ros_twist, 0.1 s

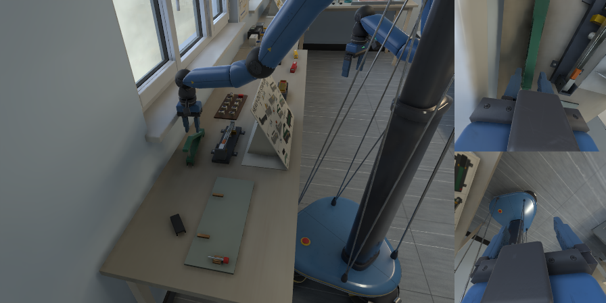R 260 -240 998, 0 0 -100, 0 -100 0, 94. L 524 451 859, 0 0 -100, -69 -72 0, 36. Base. Camera -397 892 1501, 66 -44 -61, -59 -81 -6

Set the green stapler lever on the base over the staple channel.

right_twist: {linear: {x: 0.000, y: 0.000, z: 0.000}, angular: {x: 0.00, y: 0.00, z: 0.00}}
right_gripper: {position: 0.094}
left_twist: {linear: {x: 0.000, y: 0.000, z: 0.000}, angular: {x: 0.00, y: 0.00, z: 0.00}}
left_gripper: {position: 0.036}
cmd_vel: {linear: {x: 0.000, y: 0.000}, angular: {z: 0.00}}
